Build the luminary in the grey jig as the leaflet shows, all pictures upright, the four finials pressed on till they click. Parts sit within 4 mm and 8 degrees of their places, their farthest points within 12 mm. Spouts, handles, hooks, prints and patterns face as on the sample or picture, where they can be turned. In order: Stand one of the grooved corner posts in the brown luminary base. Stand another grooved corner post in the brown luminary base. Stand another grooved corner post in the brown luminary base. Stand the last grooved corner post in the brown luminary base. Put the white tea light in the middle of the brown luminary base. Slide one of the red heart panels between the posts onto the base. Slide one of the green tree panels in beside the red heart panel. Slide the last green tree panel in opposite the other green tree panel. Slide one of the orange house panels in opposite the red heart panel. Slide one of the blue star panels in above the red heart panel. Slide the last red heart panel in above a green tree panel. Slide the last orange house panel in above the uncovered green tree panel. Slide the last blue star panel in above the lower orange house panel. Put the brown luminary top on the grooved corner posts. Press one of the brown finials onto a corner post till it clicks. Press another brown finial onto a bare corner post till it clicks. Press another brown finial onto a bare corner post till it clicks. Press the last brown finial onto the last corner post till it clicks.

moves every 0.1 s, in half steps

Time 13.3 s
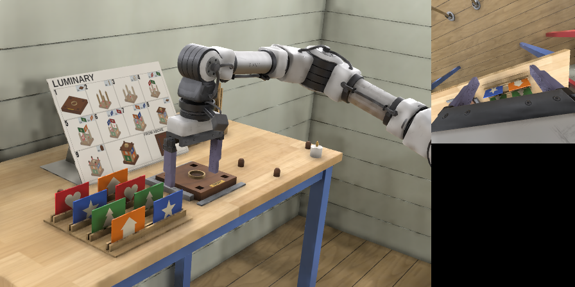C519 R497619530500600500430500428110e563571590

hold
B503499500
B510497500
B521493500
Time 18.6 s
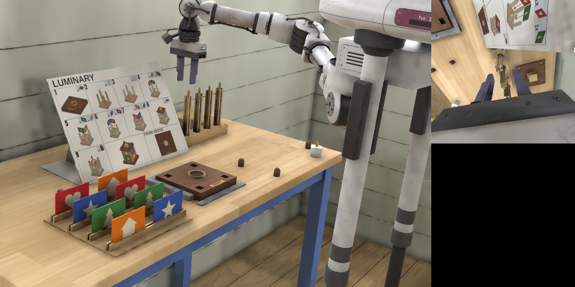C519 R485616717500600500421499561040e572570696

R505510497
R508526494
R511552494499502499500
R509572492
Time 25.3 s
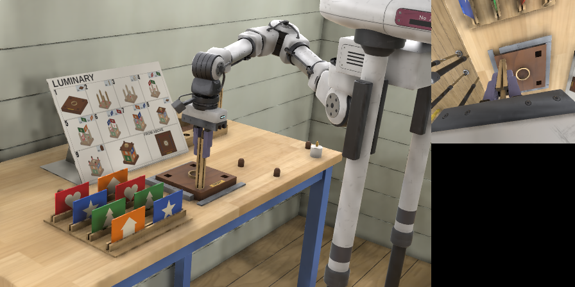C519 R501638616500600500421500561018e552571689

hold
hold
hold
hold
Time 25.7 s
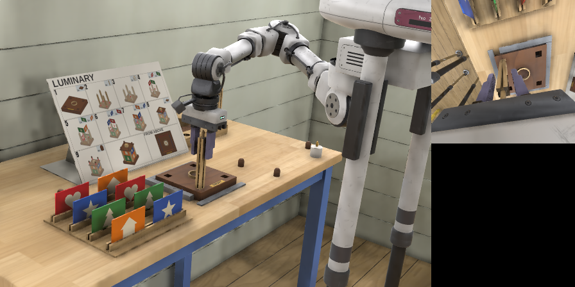C519 R501639616500600500421500561036e552571689

hold
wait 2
R500484500
R500466500
R500438500
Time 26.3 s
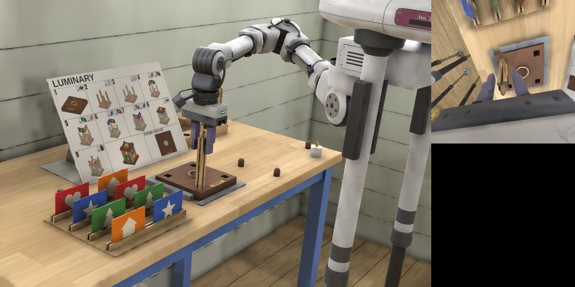C519 R501634616500600500421500561036e553569689

R500414500500500500504
R500400500
R500402506
R499428526
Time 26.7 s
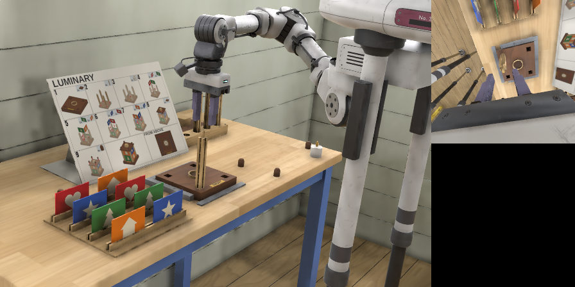C519 R501614617500600500421500561040e556561688

R497458548
R497484578
R494496599
R495504611
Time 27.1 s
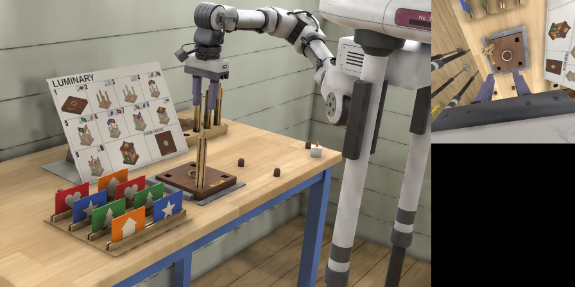C519 R500610634500600500421500561040e566563692

R495504614
R495504614
R494504612
R494504612
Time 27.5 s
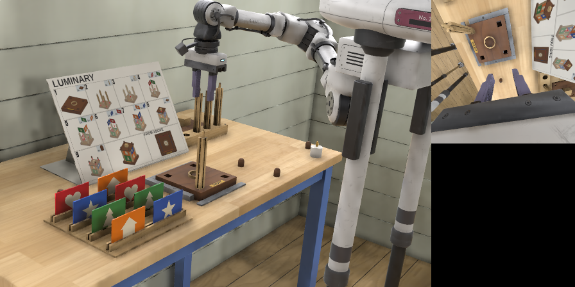C519 R499611658500600499421500561040e577569697

R494504612
R494504612
R494504612e530490500
R494502612e524484497
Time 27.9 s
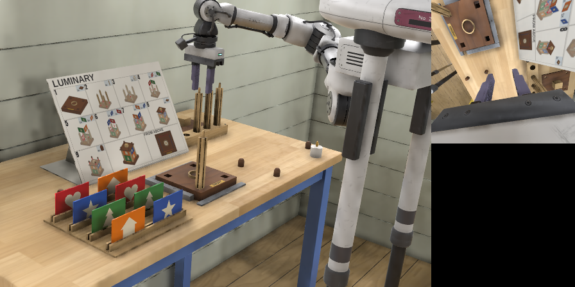C519 R498612682500600499421501561040e584571698

R495502614e514494499
R494504612e503510503
R494504612
R494502612
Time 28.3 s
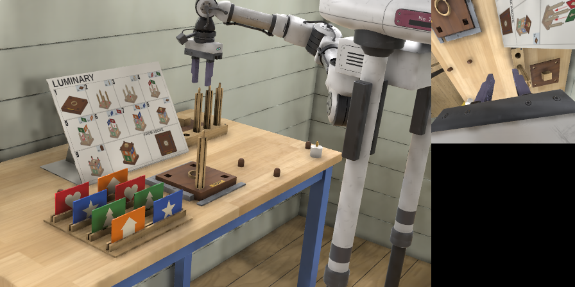C519 R497613706500600499421501561040e585572699

R494502609
R494510597
R495516581
R494524551
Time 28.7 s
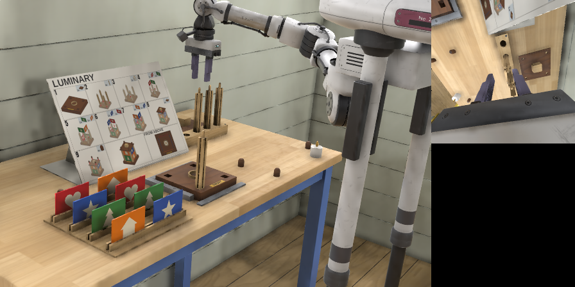C519 R496615725500600499421501561040e581574699

R496526523
R497518506
hold
hold
hold
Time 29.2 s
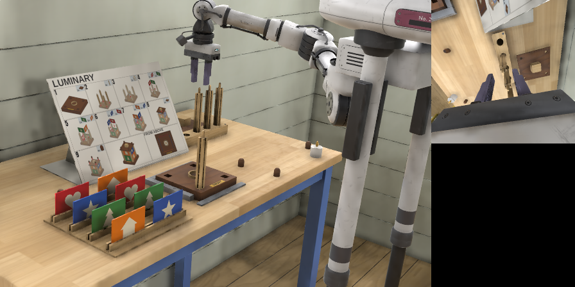C519 R496618727500600500421500561040e580576699

hold
R500512500
R500526500
R500548500
R499564501
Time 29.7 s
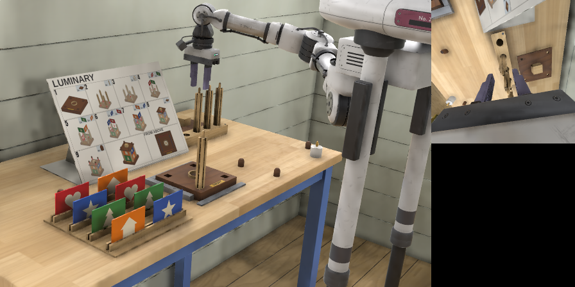C519 R496623727500600500421500561040e581579700

R500572500499500501500
R500568500
R500552500
R500532500
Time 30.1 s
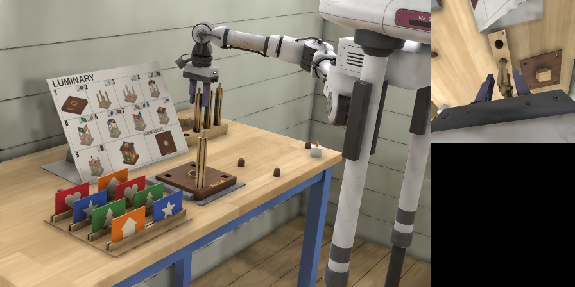C519 R496637727500600499421500561040e582585701

R500516500
hold
hold
R500498500500500500460
hold
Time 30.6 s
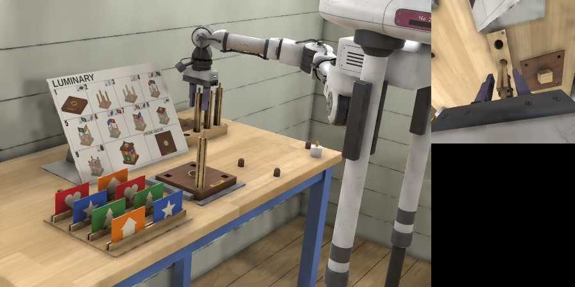C519 R496639727500600500421500561040e582586701

hold
hold
hold
hold
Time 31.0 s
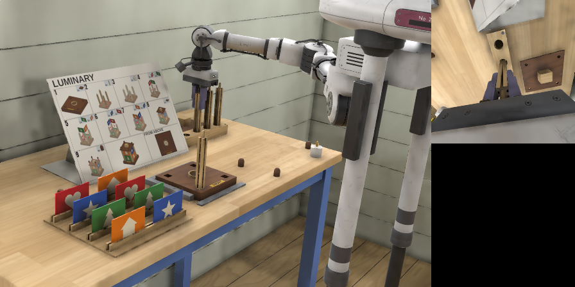C519 R496639727500600499421500561018e582586701

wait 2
R500486500
R500466500
R500436500
R500416497
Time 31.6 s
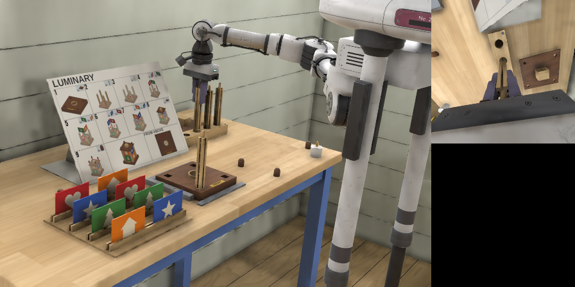C519 R496632727499600500421500561018e582583701

R498416487
R496434475
R490466445
R485492417
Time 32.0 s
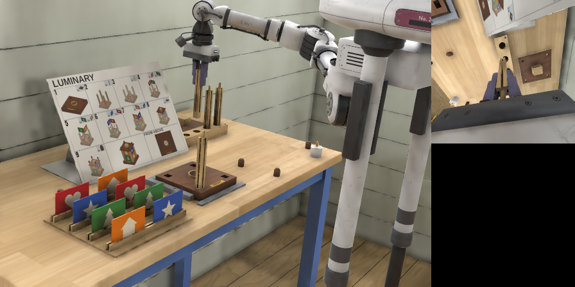C519 R495618721499600500421500561018e581576699

R481506398
R481508392
R481510389
R479510388
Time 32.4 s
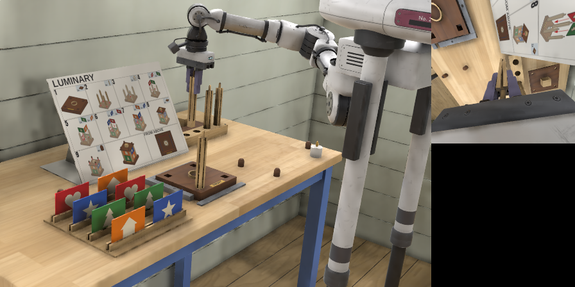C519 R491620699499600500421500561018e580575699

R479510388
R479508388
R481508389
R479508388
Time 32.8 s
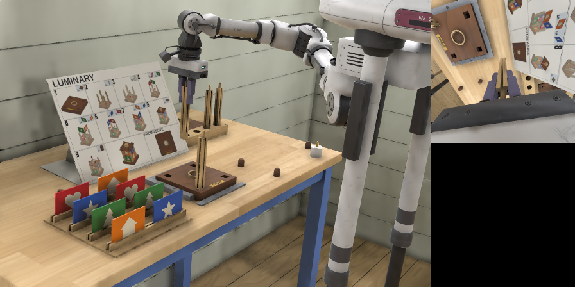C519 R487621678499600500421500561018e573573697

R481510389
R481510389
R481510386500498500500
R481510389e433500475
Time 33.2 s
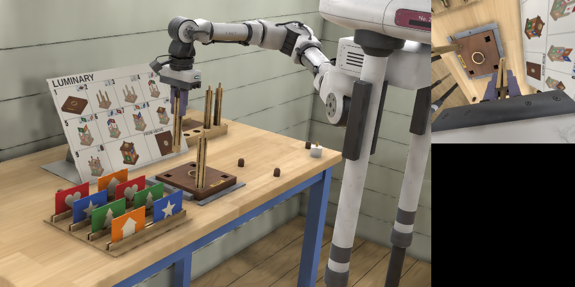C519 R482624651500600500421500561018e562572694

R482512400
R485518417
R491526447
R496528475
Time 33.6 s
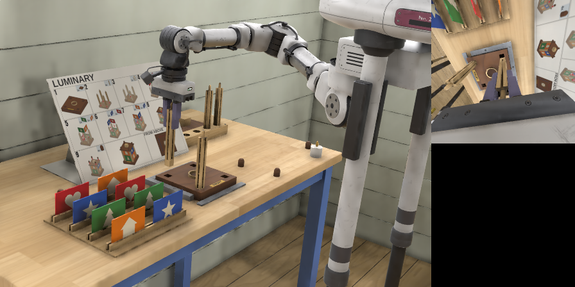C519 R479628634500600500420499560018e551572689

R498520493
hold
hold
hold
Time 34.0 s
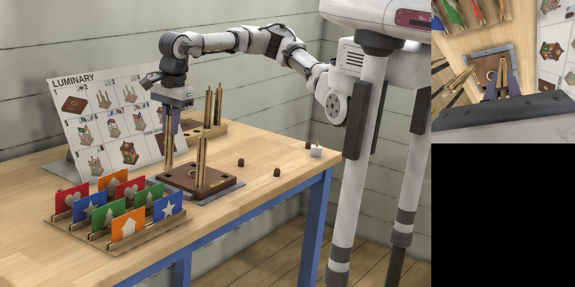C519 R479630633499600500420499560018e550574689

R500506503500502500500
R500514503
R500516500
R500514500
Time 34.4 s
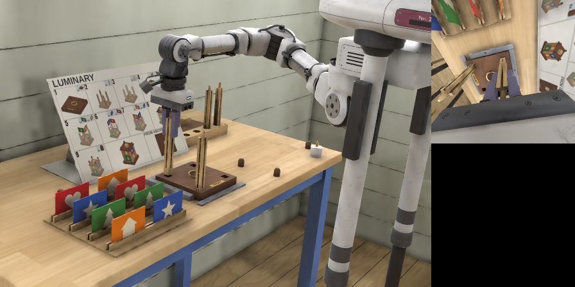C519 R479633633499600500421500561018e550575689

R500514500
R500516500
R500520500
R500522500
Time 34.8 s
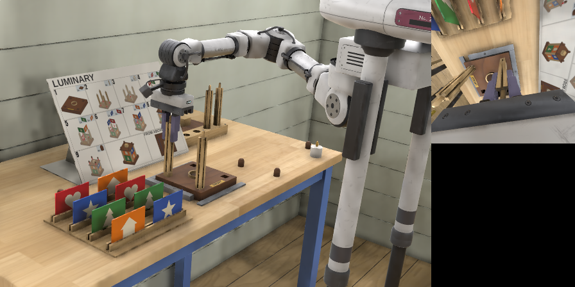C519 R479636633499600500421499561018e550576690

R500524500
R500524500
R500518500
hold
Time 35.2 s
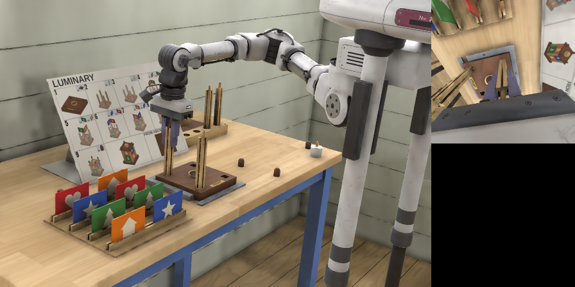C519 R479639633499600500421499561018e549577690

hold
hold
R499504501500500500518
R499500501
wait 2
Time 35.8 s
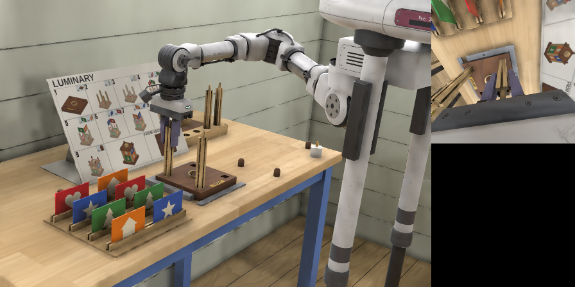C519 R479639633499600500421500561032e549577690

hold
hold
hold
hold
R500486500
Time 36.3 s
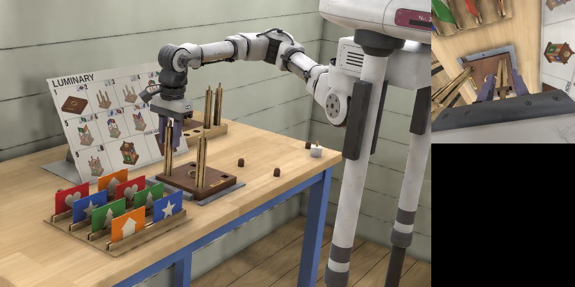C519 R479638633499600500421499561036e549577690

R501468499
R501438499
R501416501499500499504
R500402500
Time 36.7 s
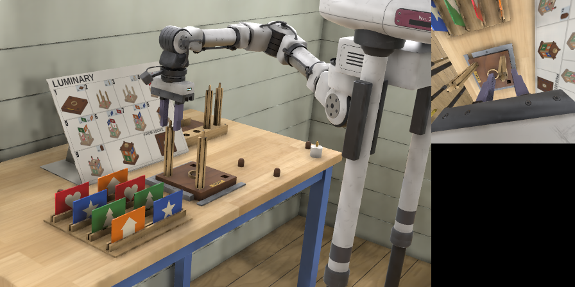C519 R479624633499600499421500561036e550572689

R502404504
R504426520
R511454542
R517482571
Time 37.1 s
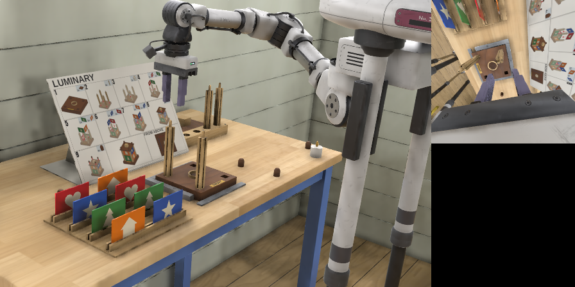C519 R480610639500600499421500561040e554565688

R521496594
R524504605
R526504606
R527504608
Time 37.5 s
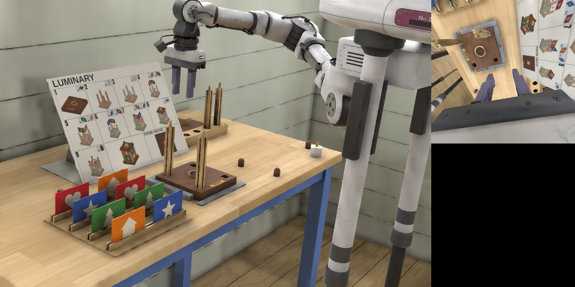C519 R486611661499600499421500561040e567568694

R526504609
R525504608
R525504608
R526504606
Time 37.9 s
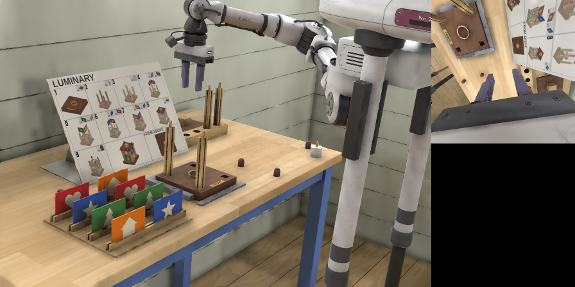C519 R491612684500600499421500561040e577572698

R526504606
R525504608503500500500
R525504608
R526504606e520498502
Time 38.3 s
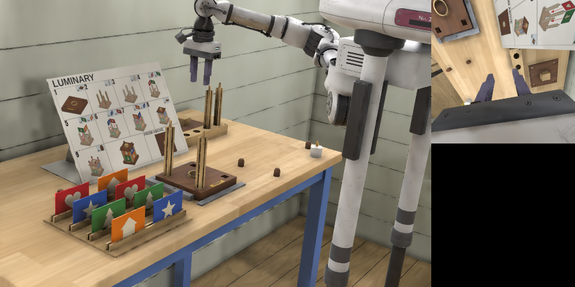C519 R496612704500600500421500561040e584574699

R526504606e518486498
R525502608e508488497
R524504605
R522510595
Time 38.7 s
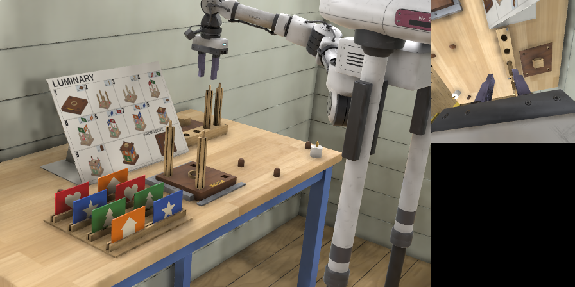C519 R502613729500600500421500561040e586573699

R519516578
R511522548
R504526520
R499518504
